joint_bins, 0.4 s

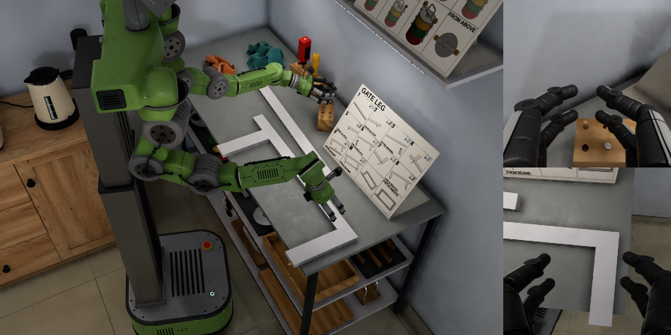R joints 14 -25 84 49 49 -110 89, 548 -250 160, 34 15 -93, 42 -91 0, 90, tips 19 -53 146, 18 53 147, -18 53 147, -18 -53 147. L joints 28 9 38 33 88 -51 17, 724 348 117, 91 -27 -31, -28 -96 0, 22, tips 19 18 147, 18 -19 147, -18 -19 146, -18 19 147. Torso joints 736. Base. Camera 163 -1258 1463, 10 68 -73, 99 -15 -1

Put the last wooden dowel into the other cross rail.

128 128 128 128 128 128 128 181 128 128 128 128 128 128 128 128 128 128 128 128 127 138 113 124 136 132 114 0 128 122 126 128 136 125 128 136 125 128 120 125 128 128 128 128
